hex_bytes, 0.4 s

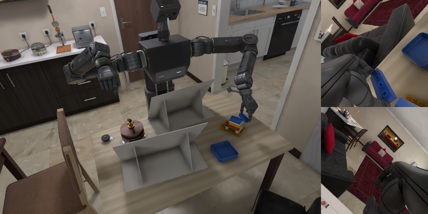R -204 368 631, 13 94 -31, 36 -34 -87, 13, tips 14 22 91, 14 57 92, 5 37 62, -8 34 55, -18 33 50. L 407 668 815, -1 100 0, -23 0 97, 40, tips 13 -4 105, 12 -74 105, 5 -38 53, -8 -35 47, -18 -35 43. Base. Camera 817, -5 57 82, 100 8 0

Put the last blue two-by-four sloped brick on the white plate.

800800800800800800D688008008008008008008008008008008008008008008007839A48538147F9477B26800800800800800800800800800800800800800800800800800800
